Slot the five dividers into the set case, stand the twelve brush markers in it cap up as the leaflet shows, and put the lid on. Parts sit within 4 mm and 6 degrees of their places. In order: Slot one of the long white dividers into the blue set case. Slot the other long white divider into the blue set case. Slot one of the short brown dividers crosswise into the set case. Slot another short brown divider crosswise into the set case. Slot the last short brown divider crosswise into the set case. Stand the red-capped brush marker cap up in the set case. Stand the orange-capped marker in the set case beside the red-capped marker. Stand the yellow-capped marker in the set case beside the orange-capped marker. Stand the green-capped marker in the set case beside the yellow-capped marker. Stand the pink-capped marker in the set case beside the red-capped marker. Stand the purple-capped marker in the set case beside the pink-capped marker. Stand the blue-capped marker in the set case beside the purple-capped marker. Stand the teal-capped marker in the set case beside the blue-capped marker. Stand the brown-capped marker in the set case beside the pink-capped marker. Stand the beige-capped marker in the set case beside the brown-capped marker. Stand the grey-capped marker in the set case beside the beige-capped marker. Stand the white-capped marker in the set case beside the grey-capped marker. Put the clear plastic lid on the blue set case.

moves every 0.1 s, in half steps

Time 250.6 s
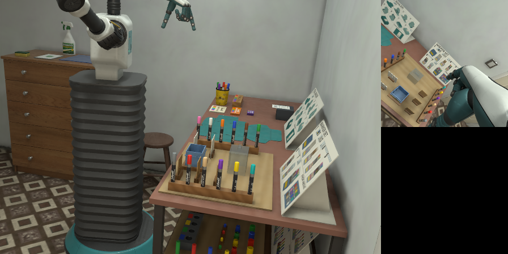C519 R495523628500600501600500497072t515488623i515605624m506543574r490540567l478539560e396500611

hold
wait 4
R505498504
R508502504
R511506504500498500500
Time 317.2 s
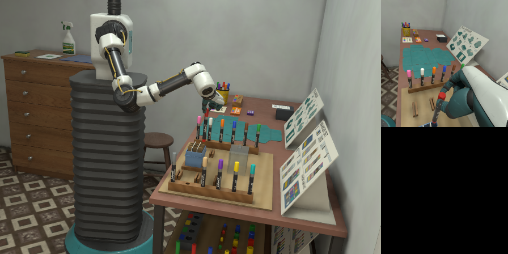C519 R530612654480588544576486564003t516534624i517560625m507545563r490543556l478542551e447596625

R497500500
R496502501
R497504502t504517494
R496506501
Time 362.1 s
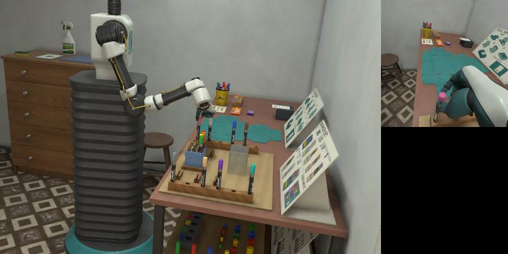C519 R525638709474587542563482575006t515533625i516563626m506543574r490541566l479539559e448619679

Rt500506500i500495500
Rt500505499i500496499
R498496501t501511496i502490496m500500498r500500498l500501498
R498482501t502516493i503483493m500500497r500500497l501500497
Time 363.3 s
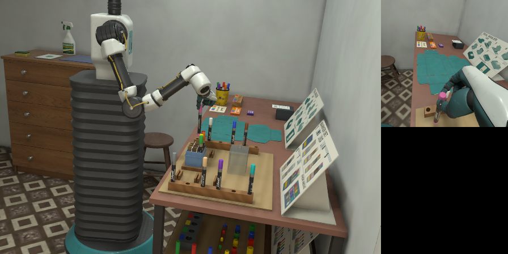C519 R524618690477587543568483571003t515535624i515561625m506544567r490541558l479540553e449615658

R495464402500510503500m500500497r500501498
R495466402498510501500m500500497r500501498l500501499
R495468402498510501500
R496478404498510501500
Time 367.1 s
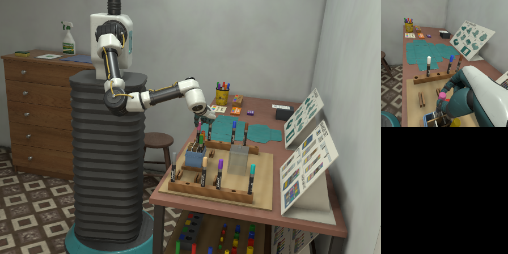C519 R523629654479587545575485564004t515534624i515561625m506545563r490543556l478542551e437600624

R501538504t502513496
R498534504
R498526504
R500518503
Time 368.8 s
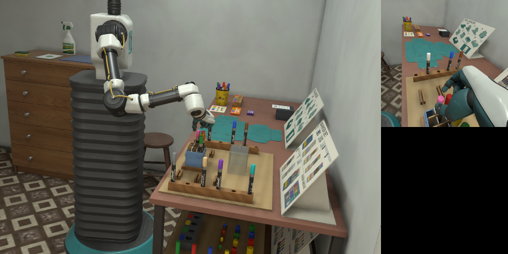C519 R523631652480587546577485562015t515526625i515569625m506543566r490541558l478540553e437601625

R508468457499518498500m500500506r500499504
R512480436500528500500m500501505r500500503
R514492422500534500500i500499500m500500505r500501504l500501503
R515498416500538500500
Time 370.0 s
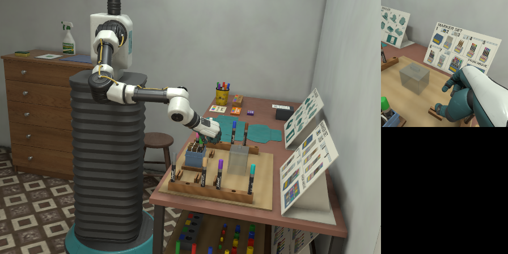C519 R534628603517587546599484495015t515526625i515569625m506543574r490540566l478539559e426581607

R516496418499538498500
R516496418499538498500
R518496420499538498500
R516500431500534500500
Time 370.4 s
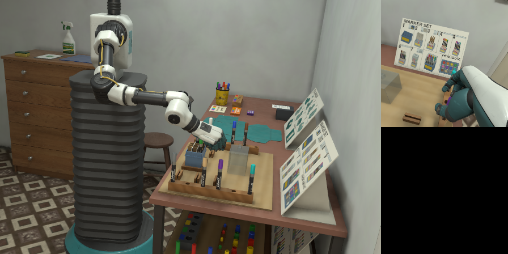C519 R538628583531587539592483466015t515526625i515569625m506543574r490540566l479539560e428582608

R516508444498528501500
R513524468497520500500
R512536489499510498500
R508540504
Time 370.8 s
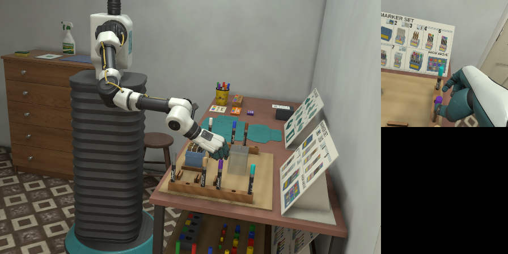C519 R541634576535587535588483455015t515526625i515569625m506543574r490540566l479539560e434587611

R506532508
R503518508
hold
hold
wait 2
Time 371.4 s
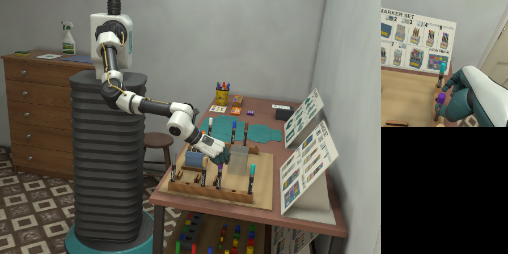C519 R542638577535587535588483455015t515526625i515569625m506543574r490540566l479539560e436589614

R498496504t500506500i500495500
R499496506498502501500
Rt500506500i500495500
Rt500505500i501495500
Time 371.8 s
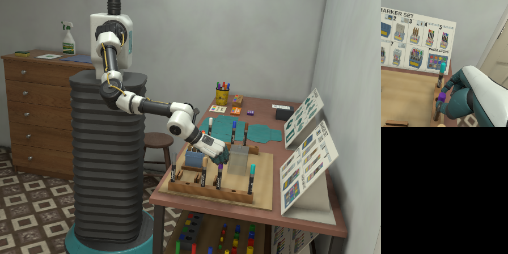C519 R542638577535587534587483455007t515532625i515564626m506543574r490540566l479539560e436589614

Rt500505500i501495500
Rt500505500i501494500
Rt500504499i500496499
R497492502t500510496i501490496m500500498r500500498l500500498
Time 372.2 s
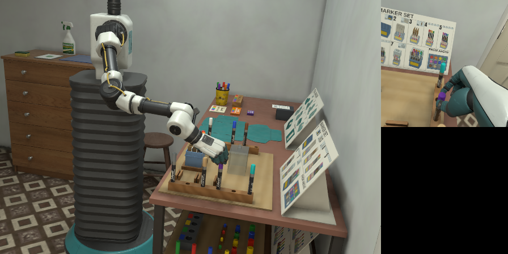C519 R542638577535587534587483455004t515533625i516562626m506543574r490540566l479539560e436589614

R498478504t501517493i502484493m500500497r500500497
R498460504t502518493i503484493l501500497
R498440504500498500500i503484494m500500497r500500497
R496430508500496500500m500500497r500500497l501501497
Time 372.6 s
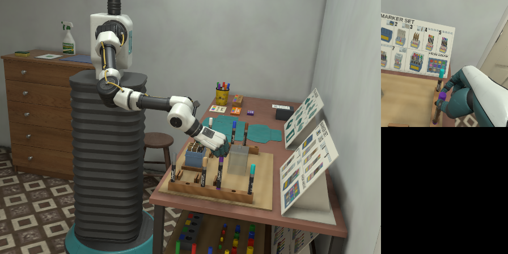C519 R542629577535587535588483455002t516535624i516561625m506543570r490540562l479539557e433587611

R490442520500488500500m500500497
R483460535500480500500m500500497r500500497l500500498
R476474545500470500500m500500497r500500497l500500498
R472478553501464502500
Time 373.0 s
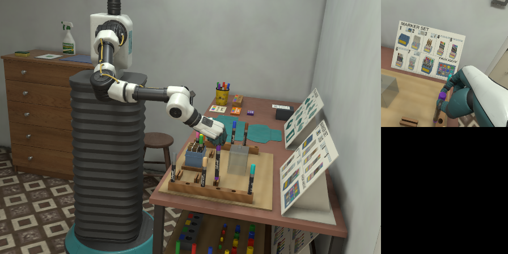C519 R538622585528587539594483470003t515535624i516561625m507543567r490540559l479540554e429579606

R470480557501460502500m500500497r500501497l500501498
R471480559501460502500
R471478559500460500500
R471478559498460501500m500501498r500501499l500501499
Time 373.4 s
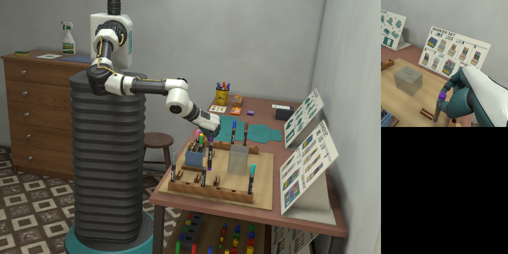C519 R532619597515588545599484498003t516535624i516561625m507544564r490541557l479541552e426573603

R470480560500460503500
R471480559501460502500
R471480559501460502500r499502499l500500499
R471480561501460502500
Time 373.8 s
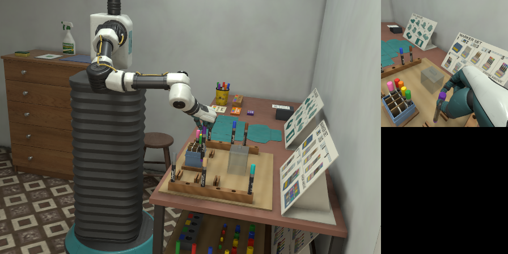C519 R525615609501588548595485526003t516535624i516561625m507545563r490542556l478542551e426571602

R471480561501462502500
R471478561501462502500
R471480559500462503500
R475482563500462503500
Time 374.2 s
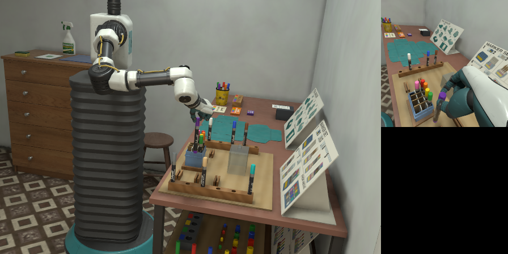C519 R519612621486588546585486551003t515535624i516561625m507545563r490543556l478542551e428572603

R486486575500468500500
R501490589500476500500
R514496596
R526500595501496502500
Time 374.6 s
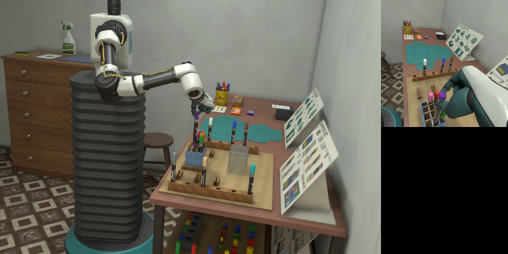C519 R519610637480588543577486563003t515535624i516561625m507545563r490543556l478542551e433581608

R523502578
R519500556
R507500527
R502498509
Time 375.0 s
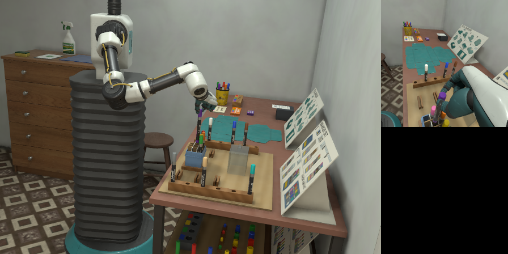C519 R523611649479588544576487563003t515535624i516561625m507545563r490543556l478542551e438590615

hold
hold
hold
R497498502499500498500
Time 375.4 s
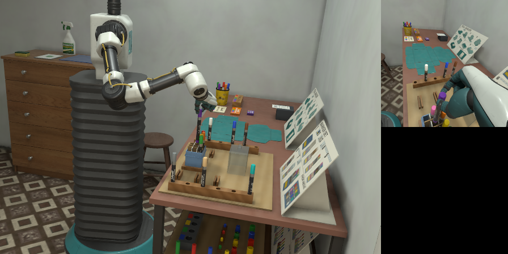C519 R522611648479588544576486563003t515535624i516561625m507545563r490543556l478542551e438590615

R496500501
R494500499497500500500
R496502501
R497504502499500498500
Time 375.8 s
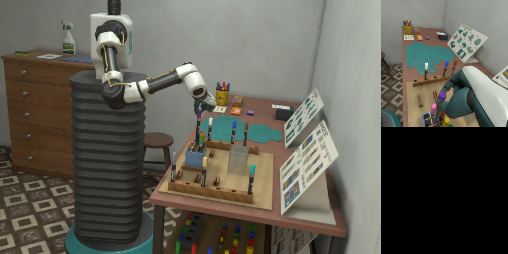C519 R522612648480588543576487563003t515535624i516561625m507545563r490543556l478542551e437590615

R500508503
R498508501
R500510503
R500508503
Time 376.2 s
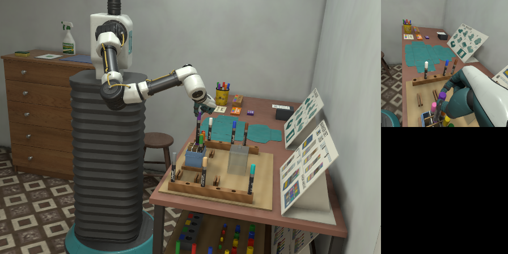C519 R522614648480588543576486563003t515535624i516561625m507545563r490543556l478542551e436591615

hold
hold
Rt503517495m500501500
hold
hold
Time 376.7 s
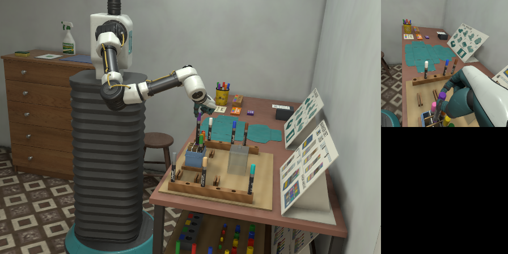C519 R522615648480588543576486563003t516535624i516561625m507545563r490543556l478542551e436591615

R500508503t502515495i501486496
R498522501t502514495i501487496
R498536501t502513495
R498544501t502512496i502488496
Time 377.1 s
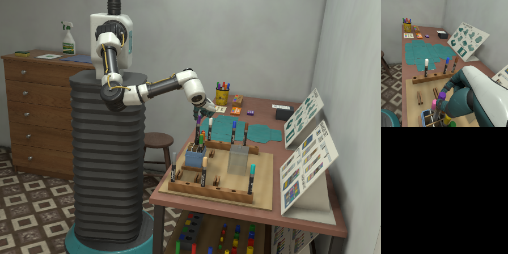C519 R522620648480588543576486563004t516535624i515561625m507545563r490543556l478542551e436593617

R498548504t501512496
R500550503498500501500
R500548503
R500542503i502489497
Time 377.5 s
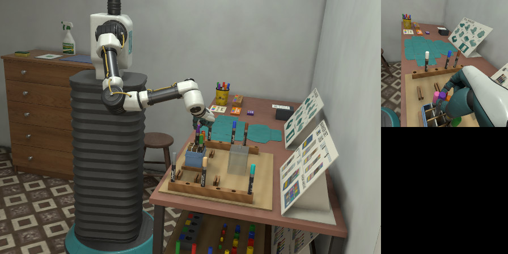C519 R522629648480588543576487563004t516534624i515561625m507545563r490543556l478542551e436598622

R498534501500500500500
R498526501
R498514501
hold
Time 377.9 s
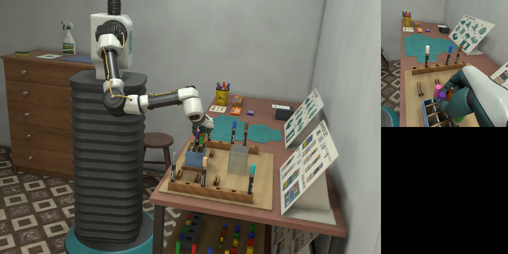C519 R522637648480588543576487563004t516534624i516561625m507545563r490543556l478542551e436601624

hold
Rt501509497i501490497
R498494501t500504499i500496499
R494492499t500499500i500501500
R494486499t500497500i500503500
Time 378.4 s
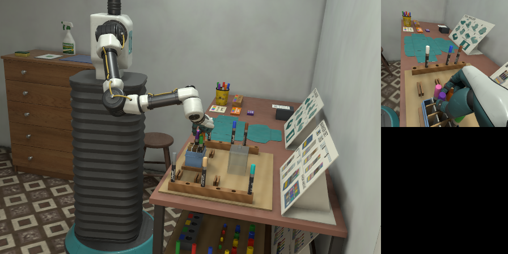C519 R521636648480588543576487563005t516533625i515562626m507545563r490543556l478542551e436600624

R500472503t500496500i500505500
R506460508t500492500i500507500m500498503r500498504l500499503
R523462528t499494500i499504500m500499504r500499504
R544470549m500498508r500498507l501498506
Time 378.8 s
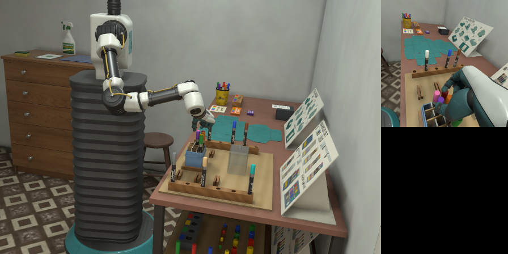C519 R523630649480588543576487563015t516527625i515568626m507544565r490542558l478541553e437599623

R564482570502500499500m500499507r500500504l501499503
R576492578m500500506r500500504
R579496583502498499500r500500502l500500502
R580496585502498499500m500500502r500500502
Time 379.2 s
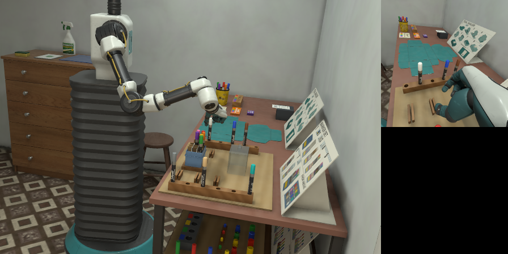C519 R538628665480588544576486564015t515525624i515568625m507543572r490541563l478540556e454606641

R579496583502500499500m499500502r500500502
R576496583l501500502
R576496583500500497500r500499501
R576496583
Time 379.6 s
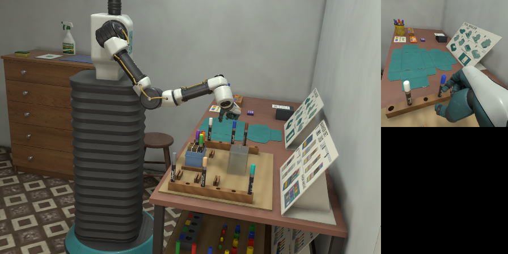C519 R555628682480587545575484564015t515525624i515568626m506543574r490541565l479539559e471602660

R573498578500502497500r500499501
R565504571500502497500
R541520552
R518536534
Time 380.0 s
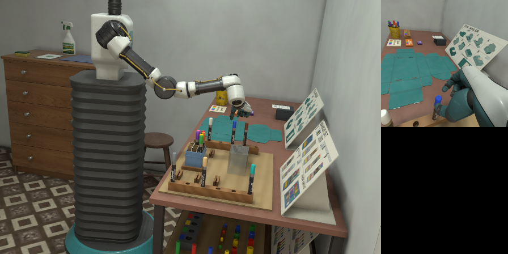C519 R569630697480587546575483564015t515525624i515568626m506543574r490540566l479539559e483592672

R501542519
R497534512
R496518505
R498506504
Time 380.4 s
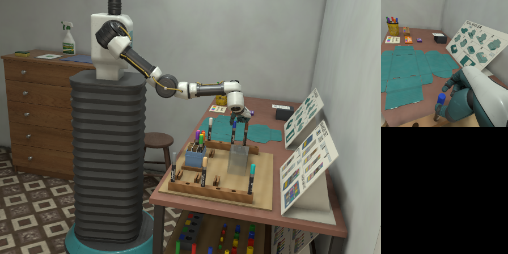C519 R569638700481587546576483563015t515525624i515568626m506543574r490540566l479539559e483592674

hold
R497496502
hold
hold
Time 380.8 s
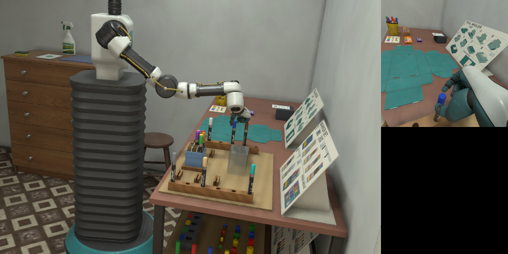C519 R569638700481587546576483563015t515525624i515568626m506543574r490540566l479539559e483592674

R497496500502500499500t500505500i501494500
R497494500
R497496500t500505500i500494500
Rt500504500i500494500
